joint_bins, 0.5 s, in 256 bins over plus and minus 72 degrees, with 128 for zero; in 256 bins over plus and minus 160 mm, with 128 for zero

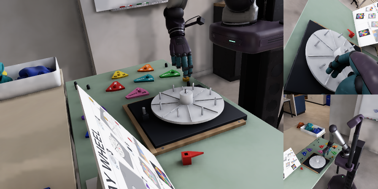R joints -22 35 -37 134 84 57 -157, 345 54 100, 0 0 -100, 29 96 0, 41, tips 15 19 124, 24 75 125, 7 75 126, -10 40 66, -22 39 60. Torso joints 719. Base. Camera 758 813 448, -25 -86 -45, -93 34 -12

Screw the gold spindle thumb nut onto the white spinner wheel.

153 135 136 120 97 133 104 112 128 128 128 128 128 128 128 128 128 128 128 128 128 128 128 129 128 128 128
